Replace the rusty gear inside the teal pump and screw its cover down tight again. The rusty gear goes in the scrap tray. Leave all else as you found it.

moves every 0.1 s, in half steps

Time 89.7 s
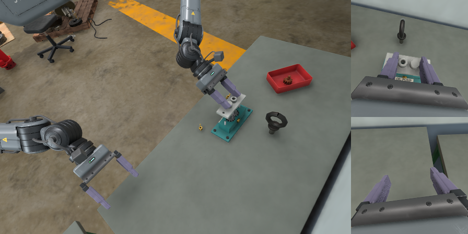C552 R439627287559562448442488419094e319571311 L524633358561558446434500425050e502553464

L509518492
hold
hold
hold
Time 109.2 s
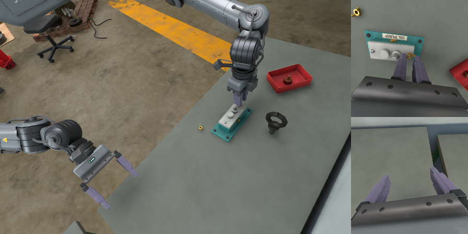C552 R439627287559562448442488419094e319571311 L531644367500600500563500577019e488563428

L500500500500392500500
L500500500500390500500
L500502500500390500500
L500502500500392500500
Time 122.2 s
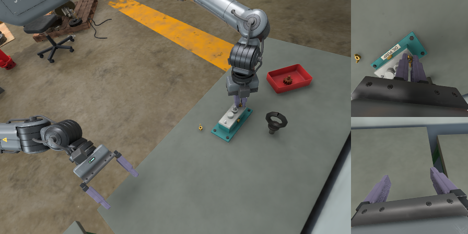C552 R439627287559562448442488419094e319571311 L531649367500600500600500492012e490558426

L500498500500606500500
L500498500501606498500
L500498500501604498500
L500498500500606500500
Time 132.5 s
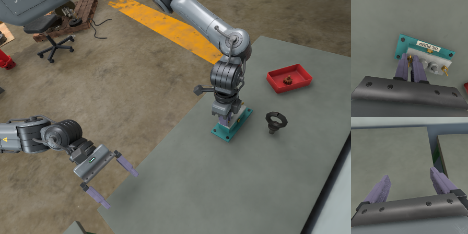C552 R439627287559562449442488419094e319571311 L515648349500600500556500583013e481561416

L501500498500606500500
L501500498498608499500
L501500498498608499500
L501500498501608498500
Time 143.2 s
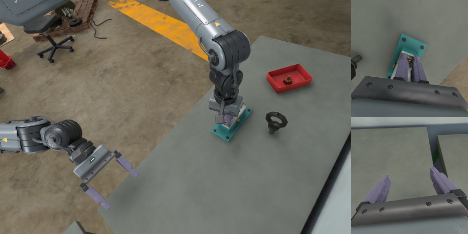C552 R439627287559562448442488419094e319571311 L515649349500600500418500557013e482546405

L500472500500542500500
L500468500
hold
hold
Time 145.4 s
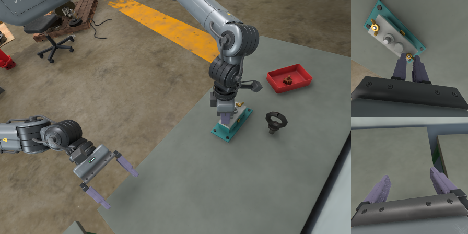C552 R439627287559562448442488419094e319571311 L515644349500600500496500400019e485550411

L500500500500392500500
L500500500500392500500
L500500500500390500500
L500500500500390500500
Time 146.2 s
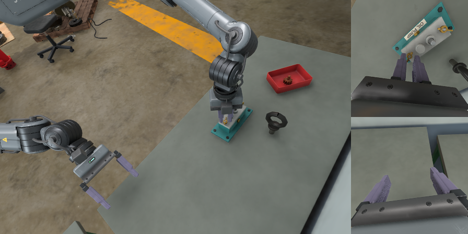C552 R439627287559562448442488419094e319571311 L516644349500600500600500505019e484556414

L498500499500390500500
L500500500500390500500
L502500501500390500500
L502502501500392500500
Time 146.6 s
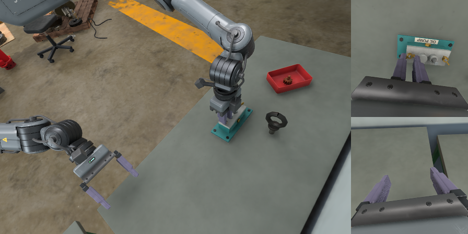C552 R439627287559562448442488419094e319571311 L516644349500600500563500578019e482559416

L500500500498392499500
L500500500498390499500
L498500499500390500500
L498500499500392500500
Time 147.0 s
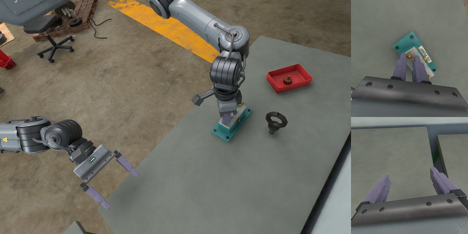C552 R439627287559562449442488419094e319571311 L515644349500600500486500599019e478565418

L501500498500392500500
L502502501500390500500
L500500500498392499500e456544512
L500500500498398499500e446548512
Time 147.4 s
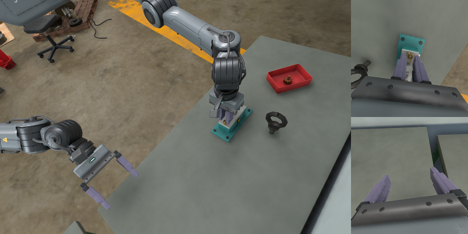C552 R439627287559562448442488419094e319571311 L516644349500600500417500556019e471573420

L497502500500438500500
L498500499500480500500
L504498498
hold
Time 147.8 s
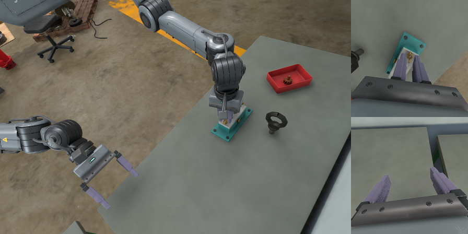C552 R439627287559562448442488419094e319571311 L516644349500600500408500540019e467577420

L499504502
L500518500
L500530500501508498500
L500522500501544498500
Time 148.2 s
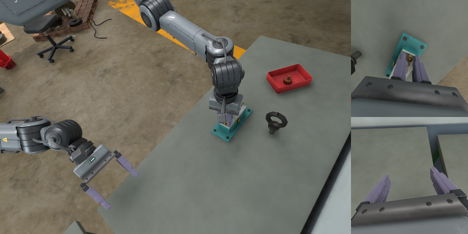C552 R439627287559562448442488419094e319571311 L515648349500600501411500546019e468576420

L500508500500582500481
L503500500500600500500
L502498501500604500500
L498498499499604502500
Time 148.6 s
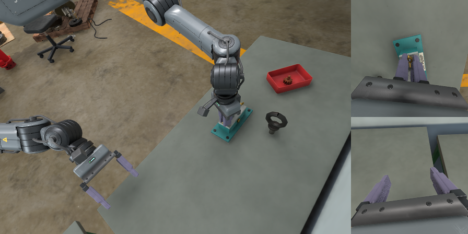C552 R439627287559562448442488419094e319571311 L515649349501600500467500595013e473572420

L500498497500604500500
L500498497500604500500e528464486
L498498499500604500500
L498498499500604500500
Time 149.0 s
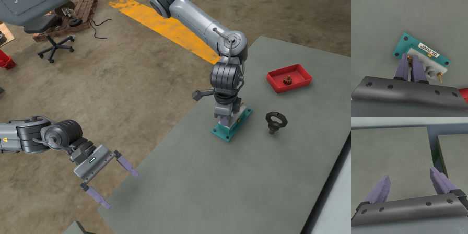C552 R439627287559562448442488419094e319571311 L516649349500600500544500590012e479565418

L498498499502604501500
L498498499502604501500
L498498499500604500500
L498498499500606500500
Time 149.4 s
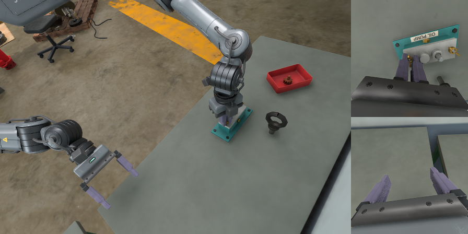C552 R439627287559562448442488419094e319571311 L516649349500600500595500531012e481560415

L498498499501604498500
L498498499501604498500
L498498499500606500500
L498498499500606500500
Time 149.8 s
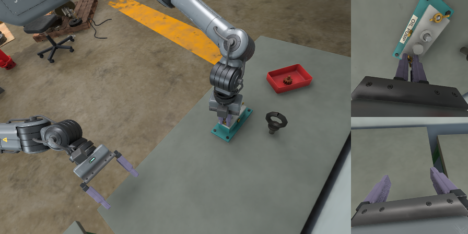C552 R439627287559562448442488419094e319571311 L516649349500600500589500454012e482556413

L498498499500604500500
L498498499500604500500
L498500499500600500500
L498498499501584498500
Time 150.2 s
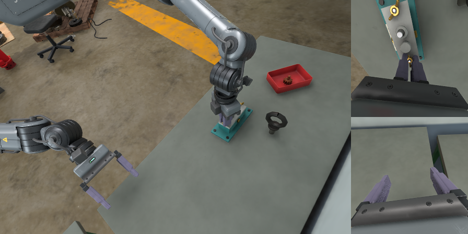C552 R439627287559562448442488419094e319571311 L516649349500600500533500406012e483553410

L498498499501564498500
L498498499500556500500
L498498499500556500500
L498500499500556500500
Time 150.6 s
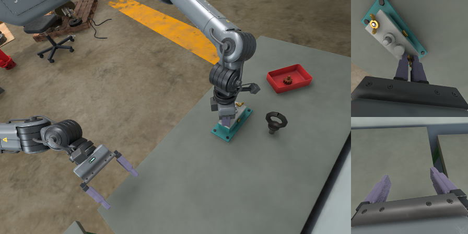C552 R439627287559562448442488419094e319571311 L516649349500600500492500400012e483551409

L498500499500556500500
L498500499500558500500
L498500499500556500500
L498500499500542500500
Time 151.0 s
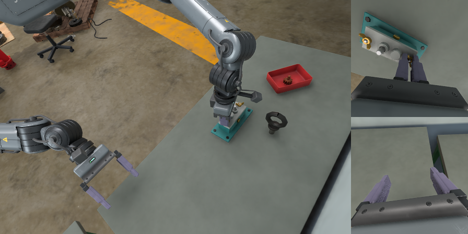C552 R439627287559562448442488419094e319571311 L516649349500600500456500410012e482550408

L498500499500530500500
L498500499500526500500
L498500499500524500500
L498500499500524500500
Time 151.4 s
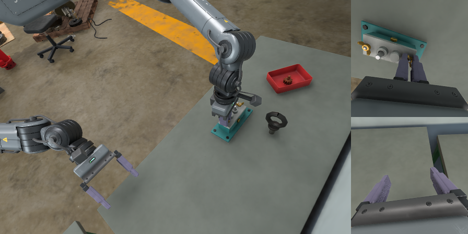C552 R439627287559562448442488419094e319571311 L516649349501600500445500417012e482550408

L498500499500524500500
L498500499500524500500
L498500499500524500500
L498500499500526500500
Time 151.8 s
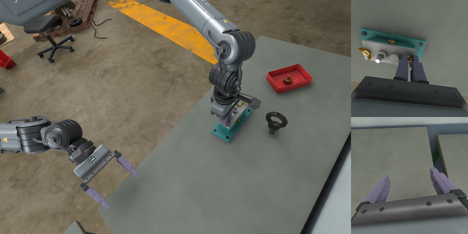C552 R439627287559562449442488419094e319571311 L516649349501600500435500424012e482550407

L498500499500526500500
L498500499500526500500
L498500499500524500500
L498500499500518500500
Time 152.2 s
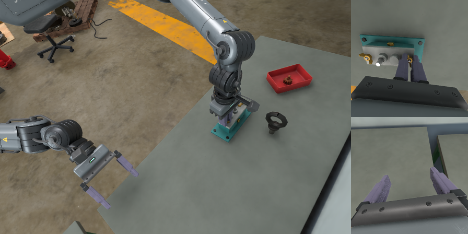C552 R439627287559562449442488419094e319571311 L516649349501600500425501434012e482549407

hold
hold
hold
hold
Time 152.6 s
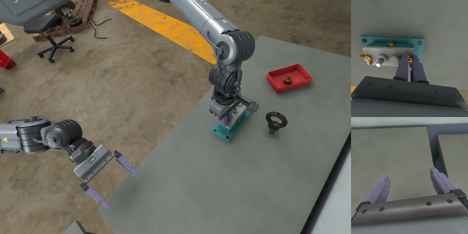C552 R439627287559562448442488419094e319571311 L516649349501600500424501435012e482549407

L498500499499524502500
L498500499499542502500
L498500499500550500500
L498500499500550500500
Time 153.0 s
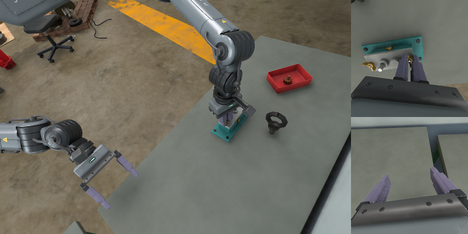C552 R439627287559562448442488419094e319571311 L516649349501600500411501455013e482549407

L498500499500540500500
L498500499500530500500
L498500499500526500500
L500500500500494500500
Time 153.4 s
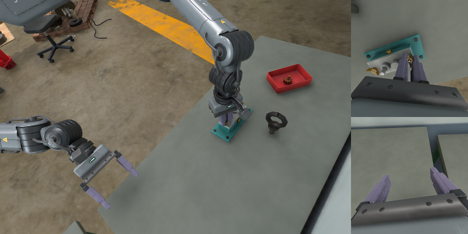C552 R439627287559562448442488419094e319571311 L516649349501600500405501468013e482549407

hold
hold
hold
hold
L498500499500524500500
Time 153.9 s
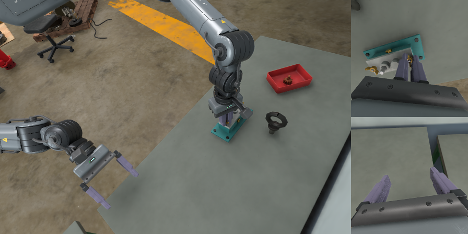C552 R439627287559562448442488419094e319571311 L516649349501600500406501465012e482549407

L498498499500546503500
L498498499500540503500
hold
hold
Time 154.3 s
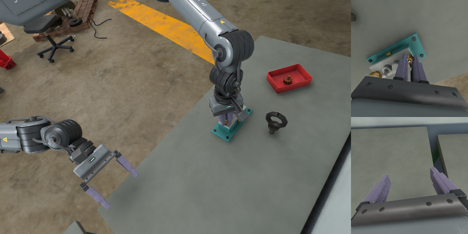C552 R439627287559562449442488419094e319571311 L516649349500600500402500480013e481548406

L498498499500512500510
L498498499500510500506
hold
L498498499500510500500
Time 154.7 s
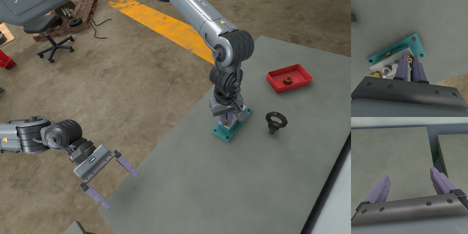C552 R439627287559562449442488419094e319571311 L516649349500600500402500481013e482548406

hold
hold
L502498501
L500482500
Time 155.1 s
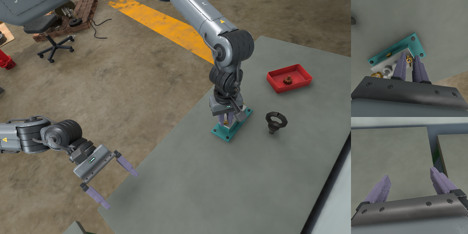C552 R439627287559562448442488419094e319571311 L515648349500600500401500485019e482548406

L500468500
L503462500492500494500
L502464497484500488500
L504466501482500487500e546514585
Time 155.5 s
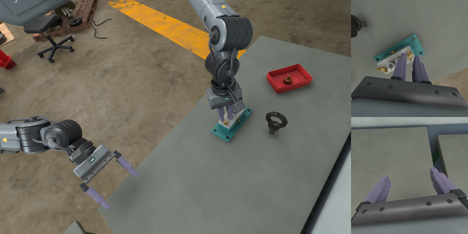C552 R439627287560562449442488419094e319571311 L516640349506600492401505485019e492548419

L501458498478500483500
L500448497472500477540
L495444506471500476540
L490446510470500477540
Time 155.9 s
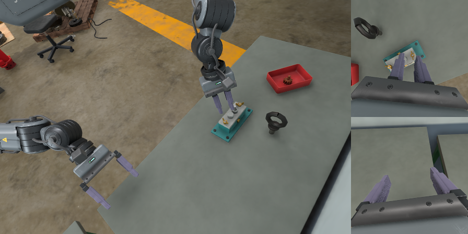C552 R439627287560562449442488419094e319571311 L516630349521595476403517483026e500550439

L485450514470502477540
L482452517470502477530
L482458517470500477500
L484464515471500478500
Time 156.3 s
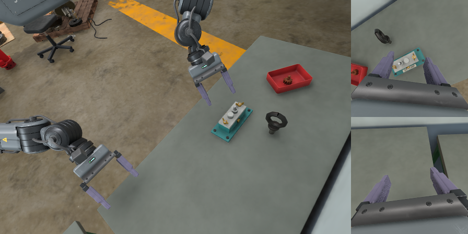C552 R439627287560562449442488419094e319571311 L512619353538580453408530477070e503550459

L488478509481502486500
hold
L501498498498500499500
hold
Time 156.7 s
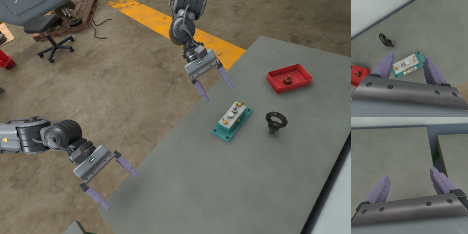C552 R439627287559562448442488419094e319571311 L512617354541575448409533475070e504549465

hold
hold
hold
hold
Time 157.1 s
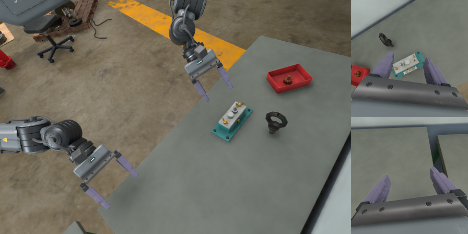C552 R439627287559562448442488419094e319571311 L512617354541575448409533475070e503549465

hold
hold
hold
hold
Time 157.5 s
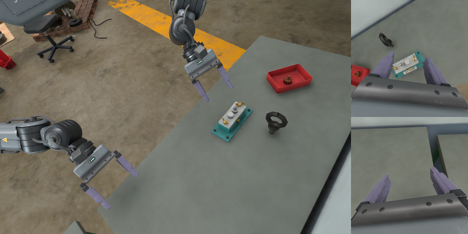C552 R439627287559562448442488419094e319571311 L512617354541575448409533475070e503549465

done
